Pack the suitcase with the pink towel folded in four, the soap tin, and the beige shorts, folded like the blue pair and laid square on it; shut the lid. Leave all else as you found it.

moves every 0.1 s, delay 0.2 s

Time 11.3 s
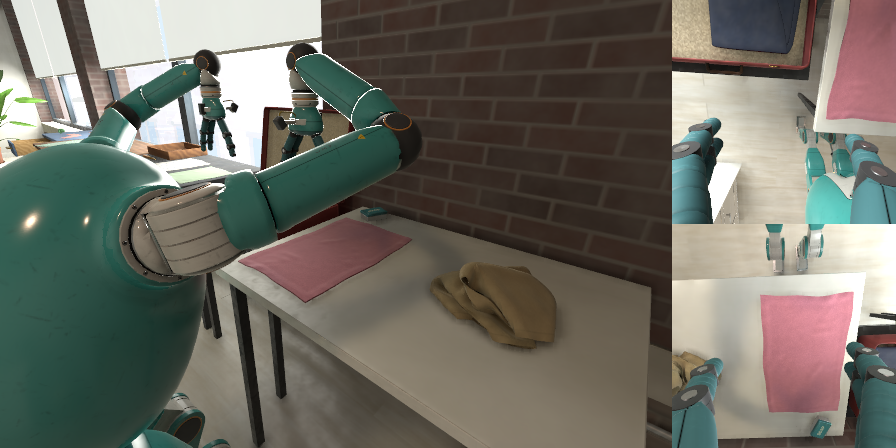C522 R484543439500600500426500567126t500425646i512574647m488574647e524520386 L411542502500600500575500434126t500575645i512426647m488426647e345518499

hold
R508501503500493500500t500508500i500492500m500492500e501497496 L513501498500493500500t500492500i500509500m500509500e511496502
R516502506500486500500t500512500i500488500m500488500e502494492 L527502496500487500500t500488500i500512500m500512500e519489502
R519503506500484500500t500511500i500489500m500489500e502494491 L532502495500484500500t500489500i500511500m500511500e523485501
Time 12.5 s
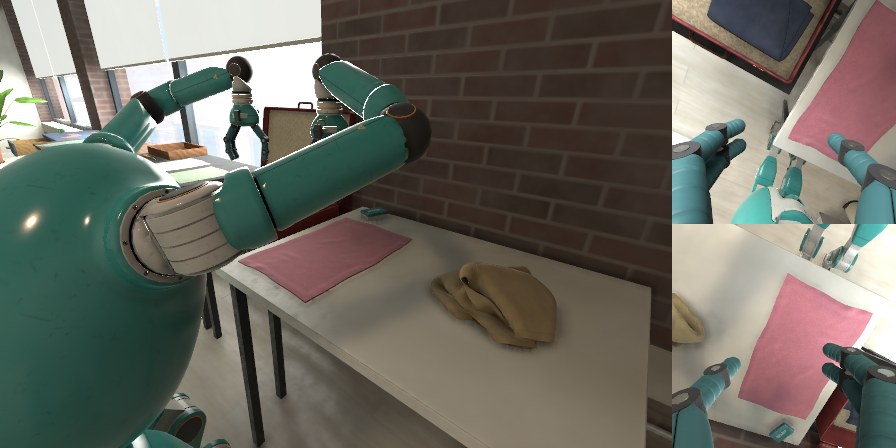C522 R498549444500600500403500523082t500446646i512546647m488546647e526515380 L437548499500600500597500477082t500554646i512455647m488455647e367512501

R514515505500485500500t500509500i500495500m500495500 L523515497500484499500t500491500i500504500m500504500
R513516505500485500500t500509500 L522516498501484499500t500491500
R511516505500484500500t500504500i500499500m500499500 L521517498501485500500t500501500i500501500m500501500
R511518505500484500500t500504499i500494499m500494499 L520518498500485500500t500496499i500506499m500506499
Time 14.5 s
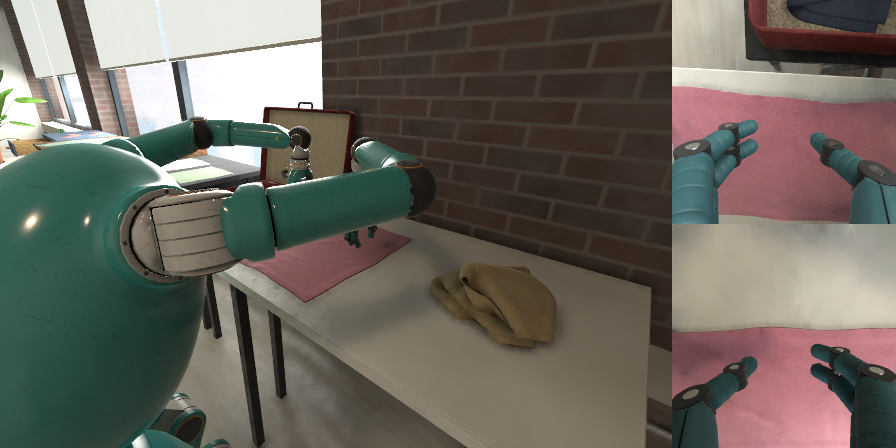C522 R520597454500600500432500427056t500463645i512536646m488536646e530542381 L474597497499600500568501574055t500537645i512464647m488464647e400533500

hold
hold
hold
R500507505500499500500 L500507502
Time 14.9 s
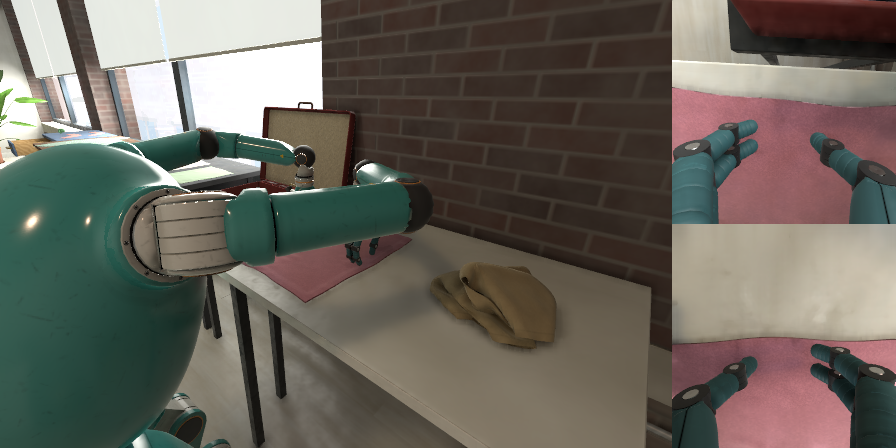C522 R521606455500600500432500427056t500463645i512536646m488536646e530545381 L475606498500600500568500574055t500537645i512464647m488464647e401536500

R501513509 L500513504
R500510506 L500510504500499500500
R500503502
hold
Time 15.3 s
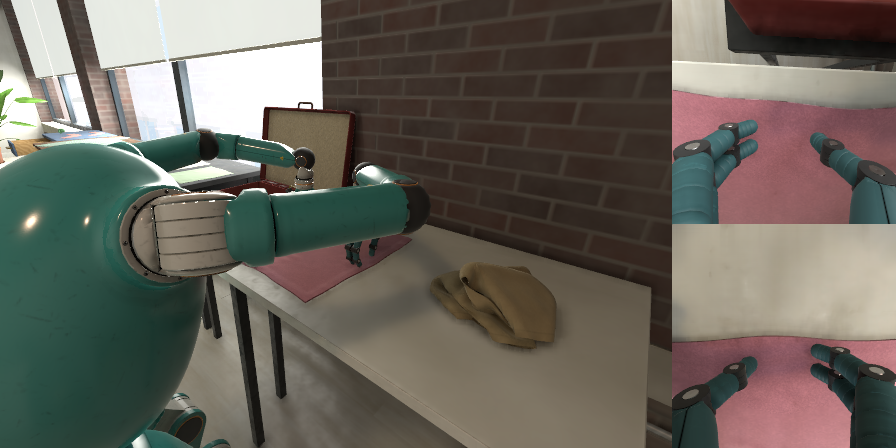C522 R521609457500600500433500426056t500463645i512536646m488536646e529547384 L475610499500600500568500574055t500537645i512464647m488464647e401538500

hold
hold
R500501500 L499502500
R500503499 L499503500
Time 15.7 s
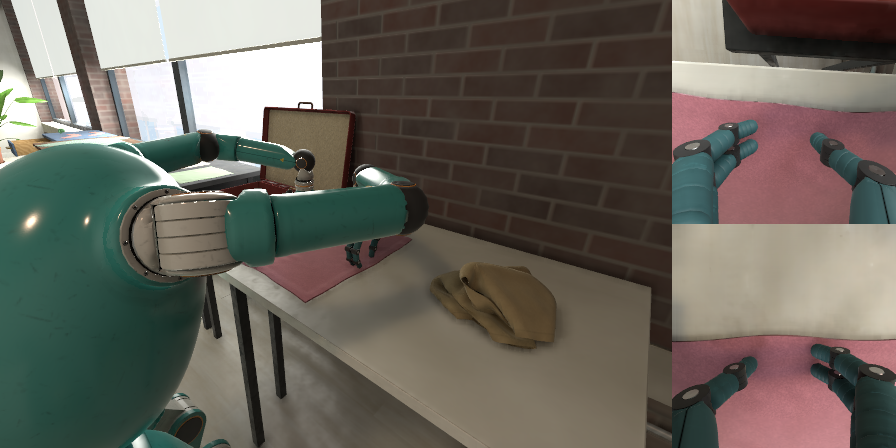C522 R521610458500600500433500426056t500463645i512536646m488536646e529547384 L475610499500600500567500574055t500537645i512464647m488464647e401538500

R500504500 L500503500
R500503500 L501503500
R500503500 L500503500
R500504500 L500503500
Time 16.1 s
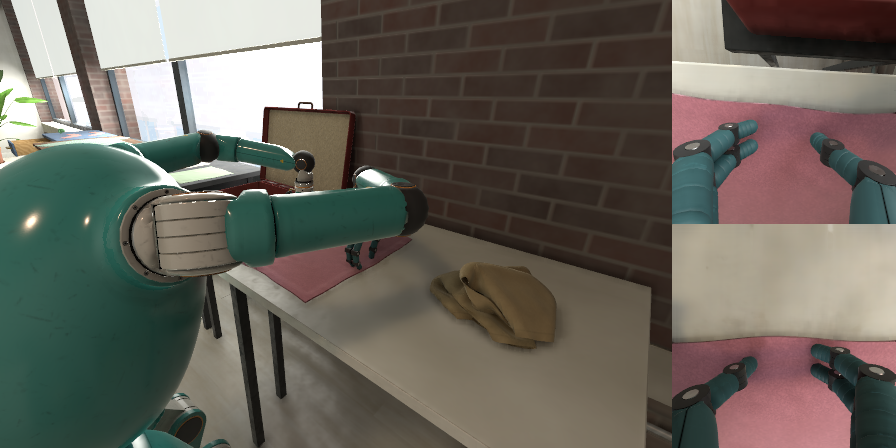C522 R521611457500600500433500426056t500463645i512536646m488536646e529548384 L475611499500600500567500574055t500537645i512464647m488464647e402539500

L500504500
L500504500
Ri500500501m500500501 L500504500
L501503500
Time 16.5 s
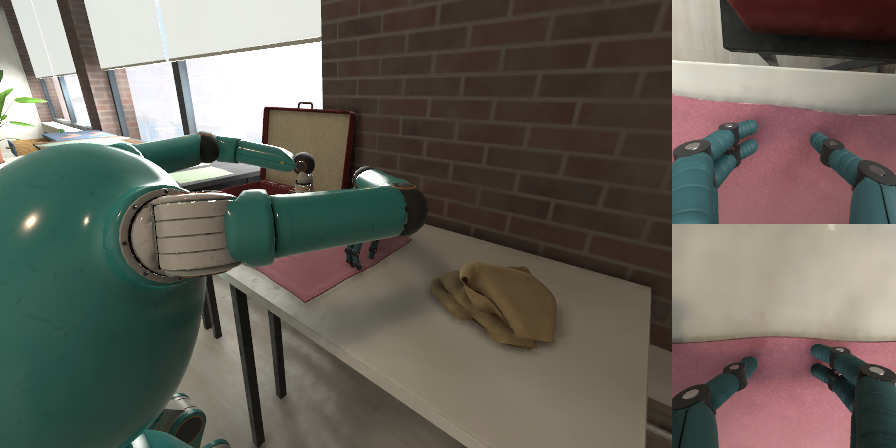C522 R521611457500600500433500426056t500463645i512536646m488536646e529548384 L475612499500600500567500574055t500537645i512464647m488464647e402540500

L501503501
L500503501
L500504500
Rm500499500 L500504500
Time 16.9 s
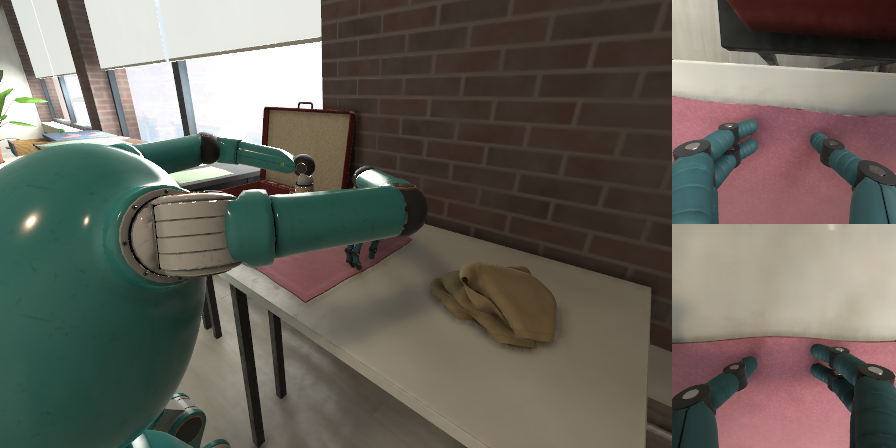C522 R521611457500600500433500426056t500463645i512536647m488536647e529548384 L475614499500600500567500574056t500537645i512464647m488464647e402540500

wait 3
Rt500505500i500495500m500495500 Lt500495500i500505500m500505500
hold
Ri500495500
Rt500505500i500495500m500495500 Lt500495500i500505500m500505500
Rt500505500i500495500m500495500 Lt500495500i500505500m500505500
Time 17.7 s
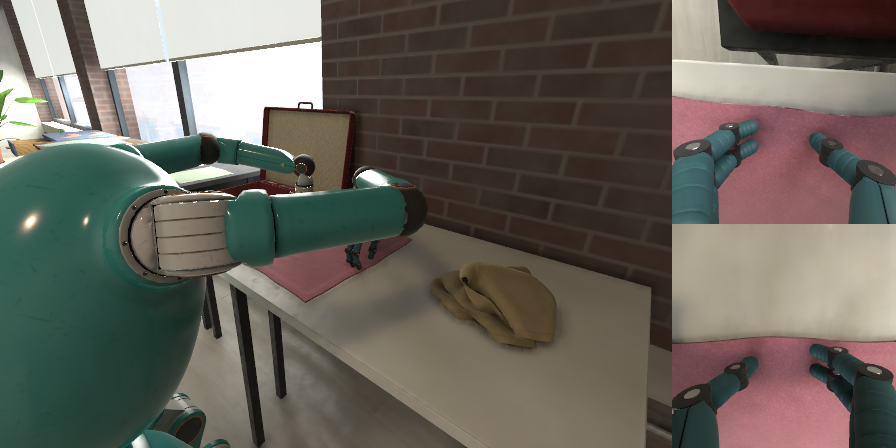C522 R521611457500600500433500426051t500466646i512533647m488534647e529548384 L475614499500600500567500574050t500534645i512467647m488466647e402541500

Rt500505500i500495500m500495500 Lt500495500i500505500m500505500
Rt500505500i500495500m500495500 Lt500495500i500505500m500505500
Rt500505500i500495500m500495500 Lt500495500i500505500m500505500
Rt500505500i500495500m500495500 Lt500495500i500505500m500505500
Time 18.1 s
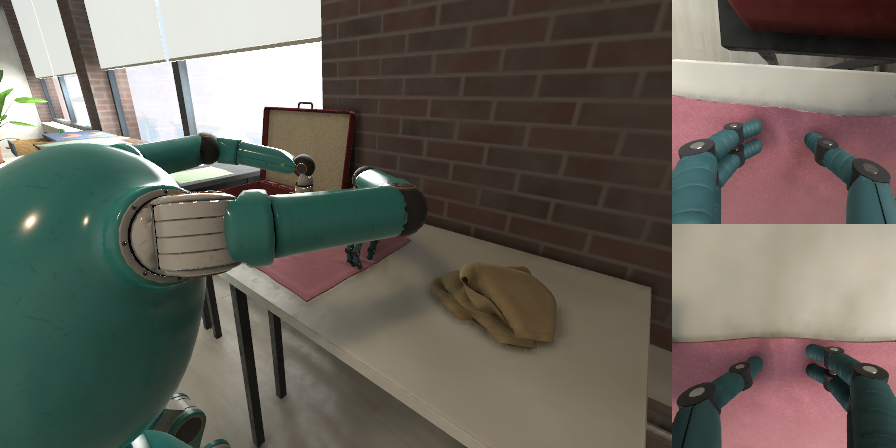C522 R521611457500600500433500426043t500470646i512530647m488530647e529548384 L475614499500600500567500574042t500529646i512470647m488470647e402541500

Rt500505500i500495500m500495500 Lt500495500i500505500m500505500
Rt500505500i500495500m500495500 Lt500495500i500505500m500505500
Rt500505500i500495500m500495500 Lt500495500i500505500m500505500
Rt500505500i500495500m500495500 Lt500495500i500505500m500505500
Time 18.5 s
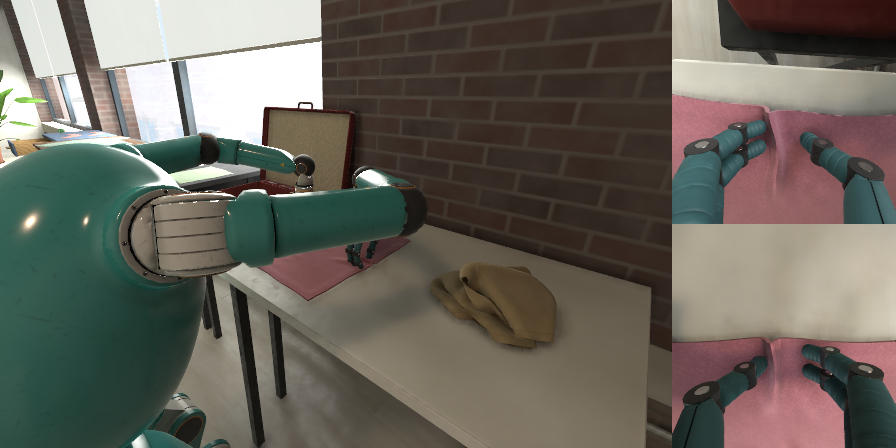C522 R521611457500600500433500426034t500475646i512526647m488526647e529548384 L475614499500600500567500574033t500524646i512475646m488474646e402541500

Rt500505500i500495500m500495500 Lt500495500i500505500m500505500
Rt500505500i500495500m500495500 Lt500495500i500505500m500504500
Rt500505500i500495500m500495500 Lt500495500m500504500
Rt500505500i500495500m500495500 Lt500495500i500505500m500504500
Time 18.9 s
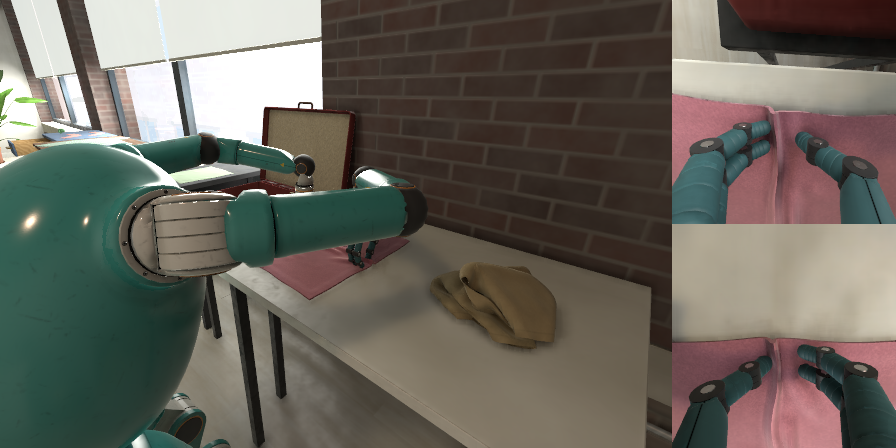C522 R521611457500600500433500426024t500480646i512521647m488521646e529548384 L475614499500600500567500574023t500519646i512479646m488479646e402541500

Rt500505500i500495500m500495500 Lt500495500m500504500
Rt500505500i500495500m500495500 Lt500495500i500505500m500504500
Rt500505500i500495500m500495500 Lt500494500i500505500m500505500
Rt500506500i500495500m500495500 Lt500494500i500505500
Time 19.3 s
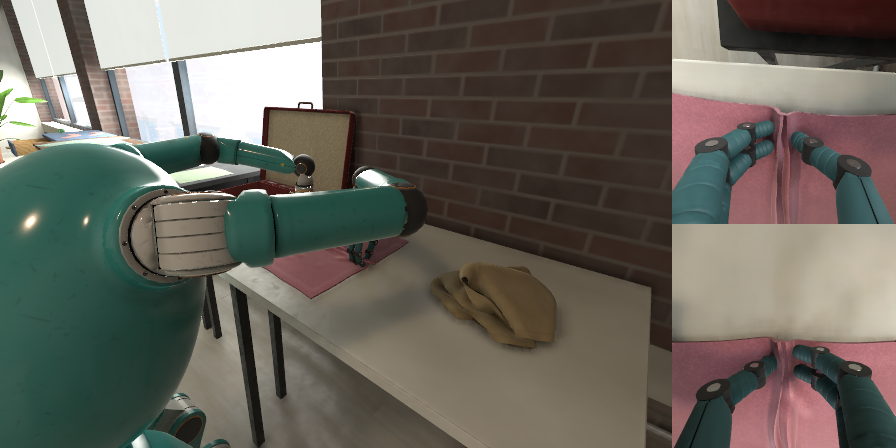C522 R521611457500600500433500426014t500485646i512516647m488516646e529548384 L475614499500600500567500574015t500515646i512482647m488482646e402540500

Rt500506500i500495500m500495500 Lt500494500i500506500m500505500
Rt500506499i500495500m500495500 Lt500494500i500506500m500505500
Rt500501499i500494500m500494500 Lt500494500i500507500m500506500
Ri500493500 Lt500500499i500502499m500506500
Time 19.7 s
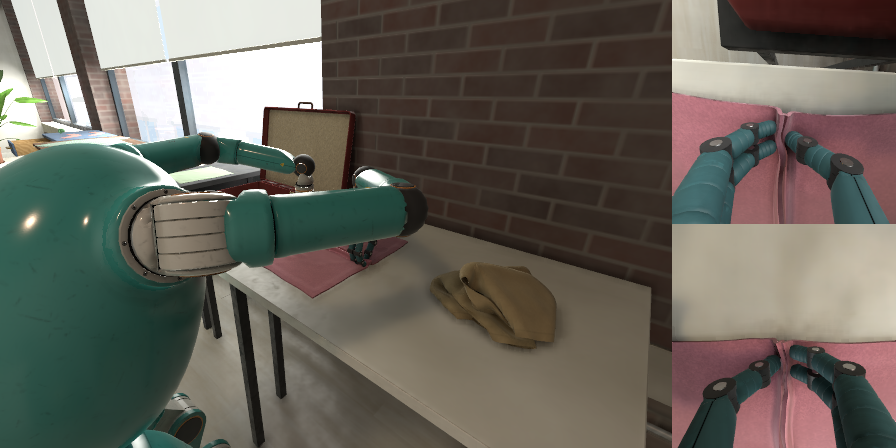C522 R521611458500600500433500426007t500489647i512513647m488513647e529548384 L475613499500600500567500574007t500509646i512485648m488485647e402540500

Rt500505498i500497499m500497499 Lt500500499m500507499
Rt500512496i500494497m500494497 Lm500508499
R502504500t500519491i500489494m500488494 L500504501t500495498i500506498m500505498
R501503500t500526486i500482491m500482491 L500503501t500488495i500511497m500510496
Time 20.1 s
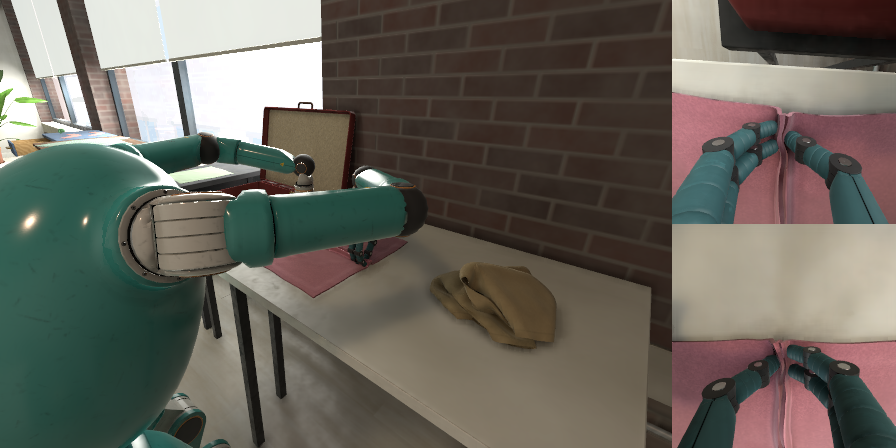C522 R521611457500600500433500426006t500488646i512511647m488511647e529548384 L475613499500600500567500574006t500509646i512486647m488488648e402540500

Lt500480491i500516494m500515493
Rm500483492 L500502501t500476487i500519492m500519491
hold
Li500518492
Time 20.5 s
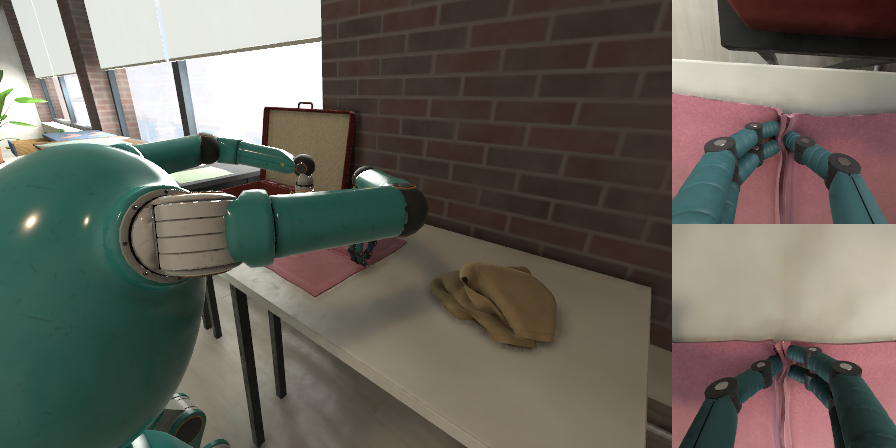C522 R521611457500600500433500426002t500491645i512510646m488511646e529548384 L475613499500600500567500574001t500507645i512489647m488489647e402540500

hold
L499503500
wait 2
R501492500 L499492501
R501481500 L499482500500501500500
R501475500 L500476500
R500476499 L499475500
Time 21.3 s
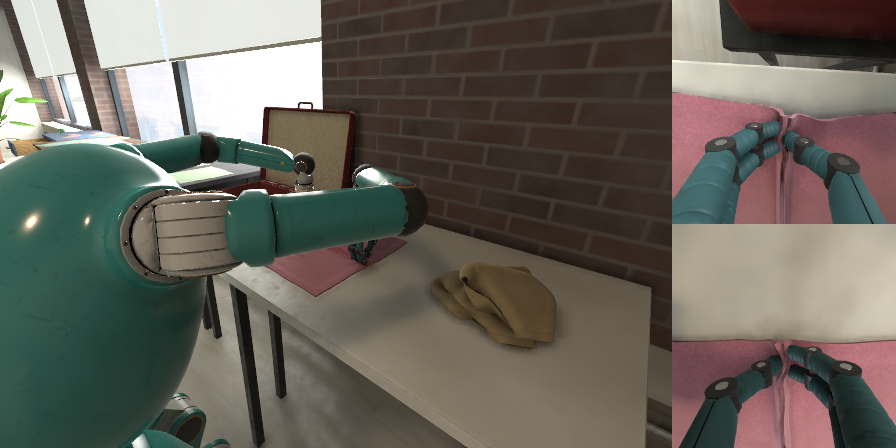C522 R521607458500600500433500426002t500491645i512510646m488511646e529546384 L475610499500600500568500574000t500507645i512489647m488489647e401539500

R501476500 L500475500
R501476500 L501476500
R502475501 L501476501
R502475501 L500476501
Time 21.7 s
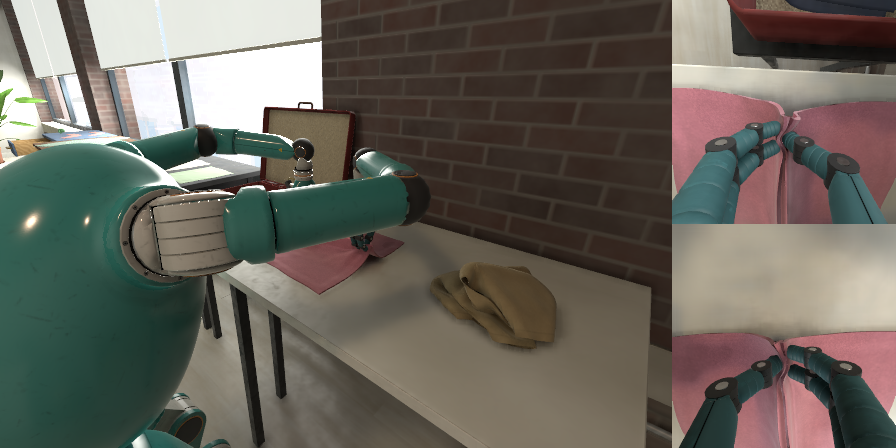C522 R521596457500600500433500426002t500491645i512510646m488511646e529541384 L475599499501600500568500574000t500507645i512489647m488489647e401533500

R502476502 L501476502
R502476502e497484504 L501476502
R502476503 L502476502
R503476503 L502476503
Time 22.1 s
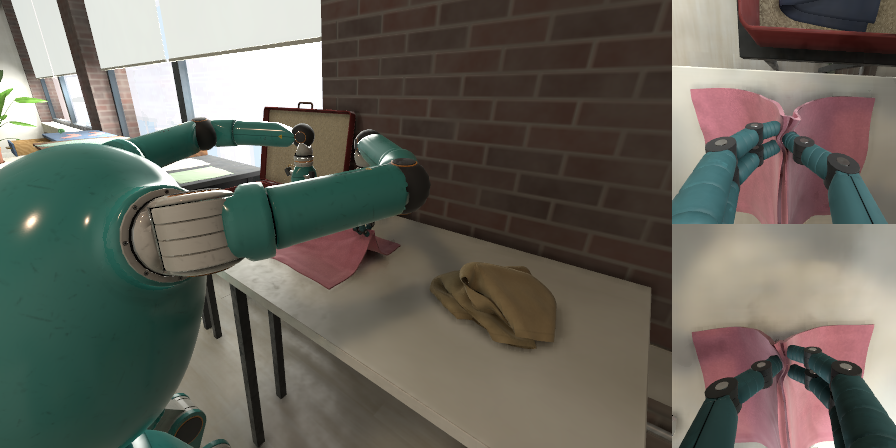C522 R522585458500600500433500426002t500491645i512510646m488511646e528536385 L476588500500600500568500574000t500507645i512489647m488489647e401528499

R503477502 L502477503
R503476503 L503476503
R504477504 L503476503
R504477504 L504476504
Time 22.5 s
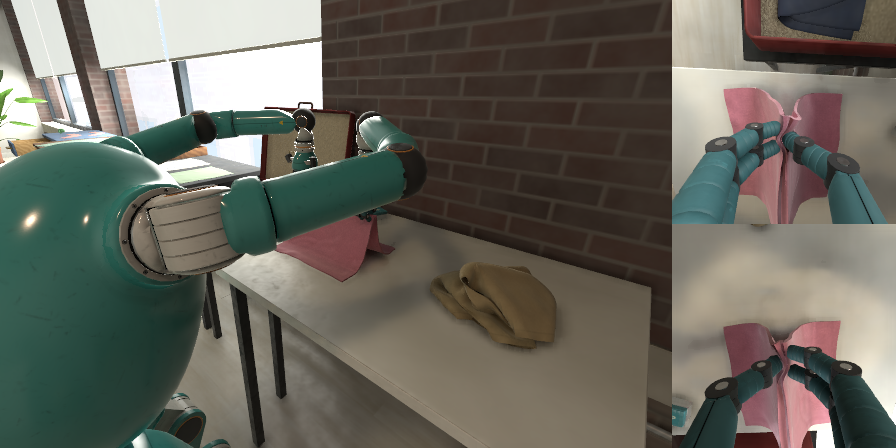C522 R523574459500600500433500426002t500491645i512510646m488511646e527530386 L477577501500600500568500574000t500507645i512489647m488489647e402523497

R504477504 L504476504
R505477505 L504477505
R506477506 L505477506
R506477507 L506477506
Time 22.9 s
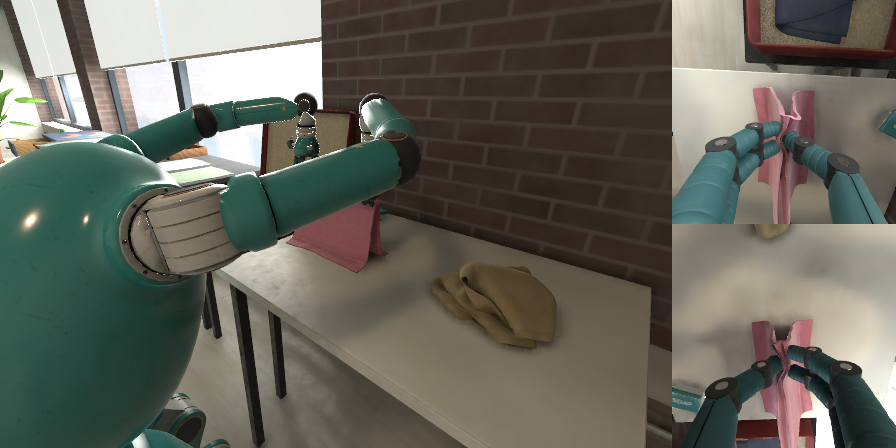C522 R525564461500600500433500426002t500491645i512510646m488511646e524526389 L479567503500600500568500574000t500507645i512489647m488489647e405519495

R506478507 L506477506
R506479506 L506479506
R504487504 L504487504
L501496501
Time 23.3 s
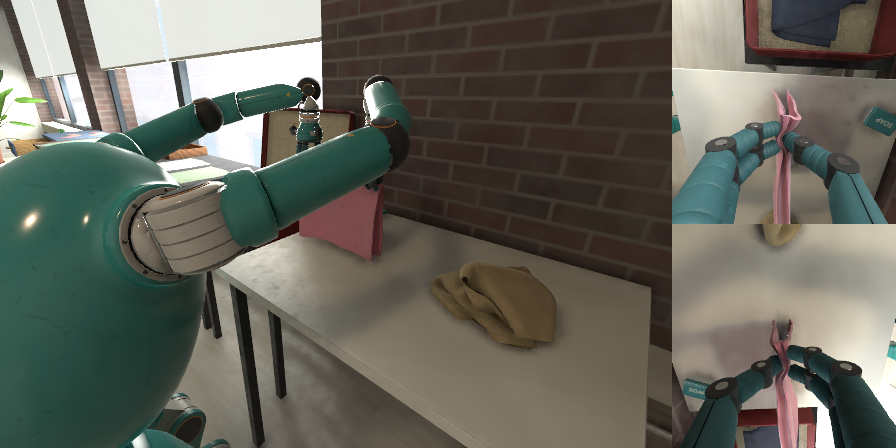C522 R527554464500600501433500426002t500491645i512510646m488511646e520521394 L481557506500600500568500574000t500507645i512489647m488489647e410515491

hold
hold
hold
hold
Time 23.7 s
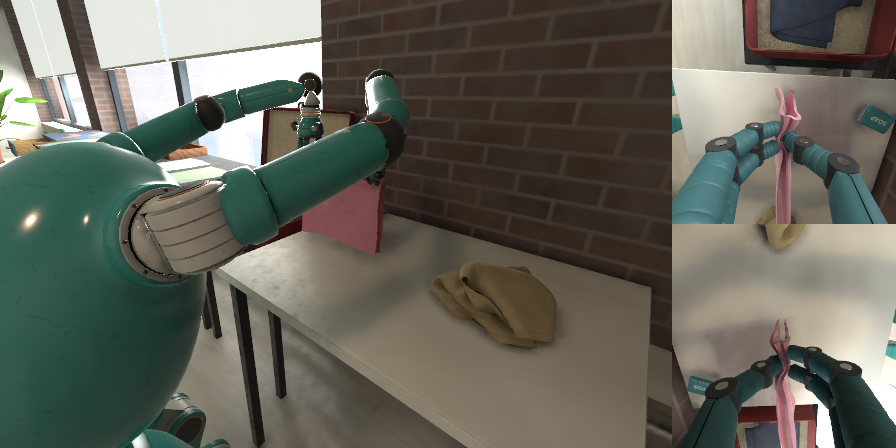C522 R528553465500600501433500426002t500491645i512510646m488511646e519520395 L482556506500600500568500574000t500507645i512489647m488489647e410515490

R500500500499500500500
hold
hold
hold
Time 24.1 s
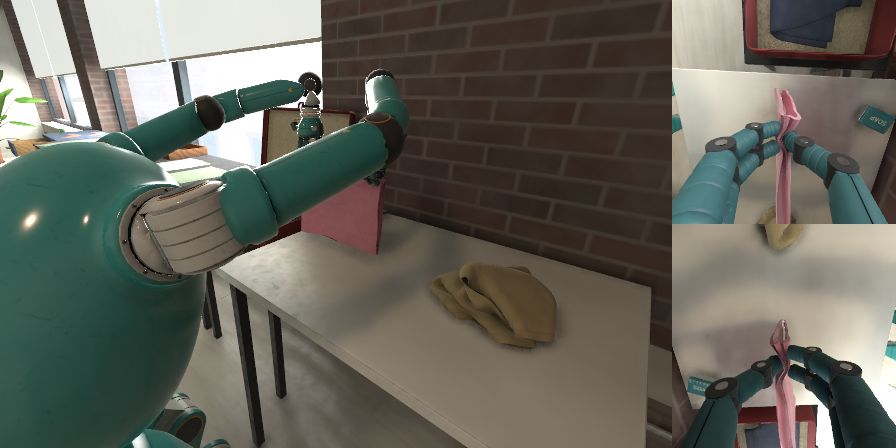C522 R528553465500600500433500426002t500491645i512510646m488511646e519520395 L482556506500600500568500574000t500507645i512489647m488489647e410514490

hold
hold
hold
hold
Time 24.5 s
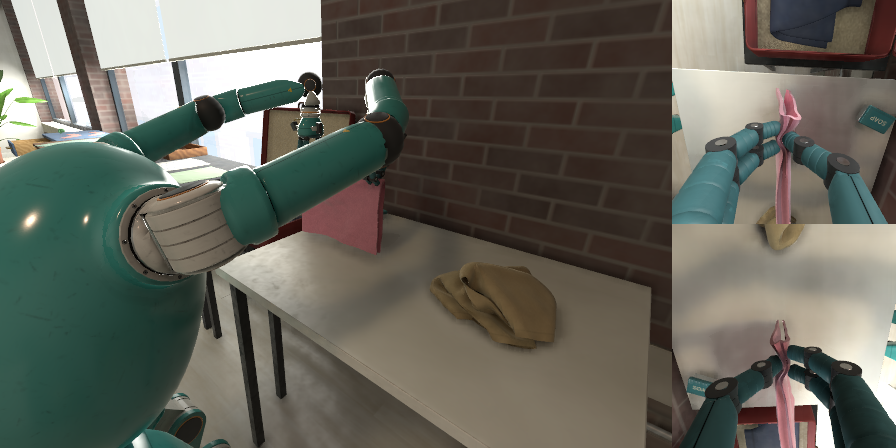C522 R528553465500600500433500426002t500491645i512510646m488511646e519520395 L482556506500600500568500574000t500507645i512489647m488489647e410515490

hold
hold
hold
hold
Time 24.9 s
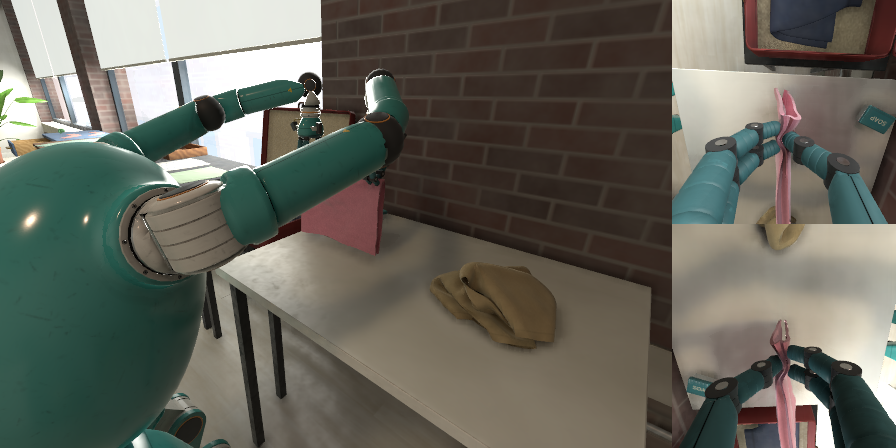C522 R528553465500600500433500426002t500491645i512510646m488511646e519520395 L482556506500600500568500574000t500507645i512489647m488489647e410515490

hold
hold
hold
hold
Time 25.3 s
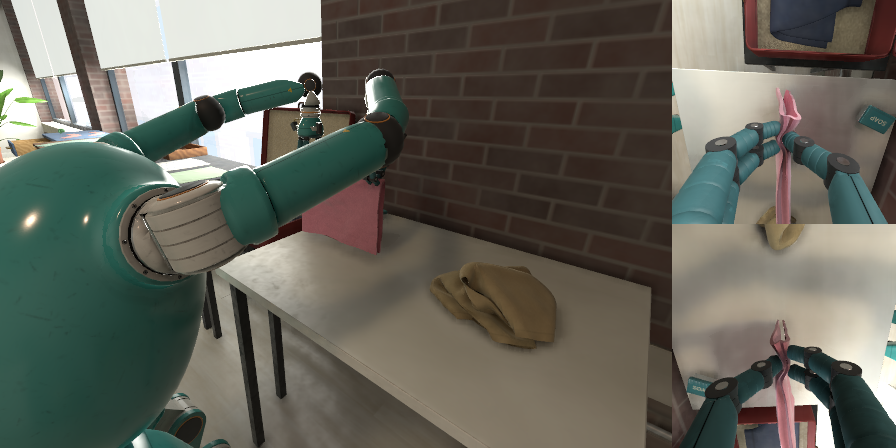C522 R528553465500600500433500426002t500491645i512510646m488511646e519520395 L482556506500600500568500574000t500507645i512489647m488489647e410515490

hold
hold
hold
hold
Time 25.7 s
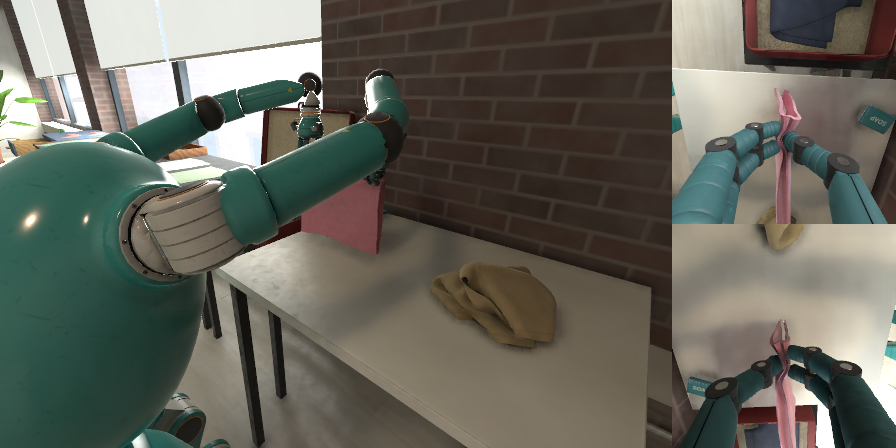C522 R528553465500600500433500426002t500491645i512510646m488511646e519520395 L482556506500600500568500574000t500507645i512489647m488489647e410515490

hold
hold
hold
hold
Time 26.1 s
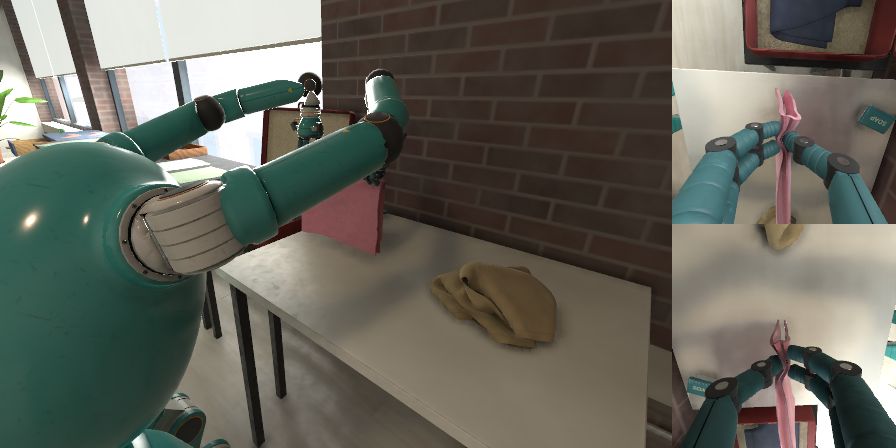C522 R528553465500600500433500426002t500491645i512510646m488511646e519520395 L482556506500600500568500574000t500507645i512489647m488489647e410515490

hold
hold
hold
hold
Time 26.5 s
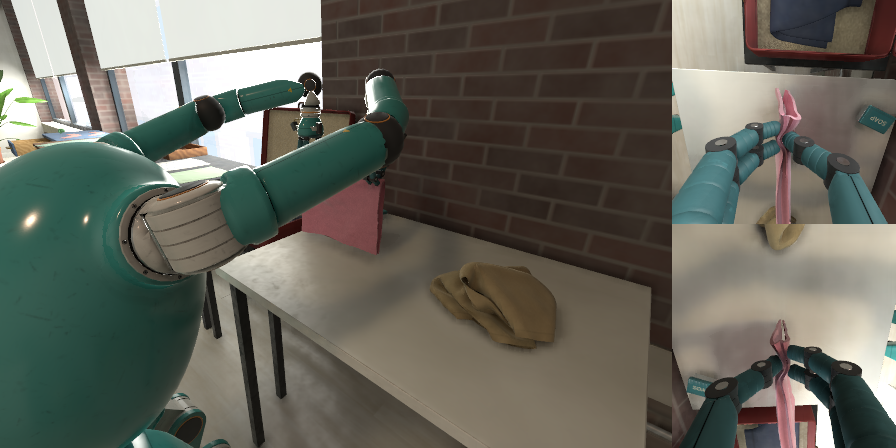C522 R528553465500600500433500426002t500491645i512510646m488511646e519520395 L482556506500600500568500574000t500507645i512489647m488489647e410515490

hold
hold
hold
R496506495501500499500 L496506496501500500500
R491513490502501498500 L492513492502500499500
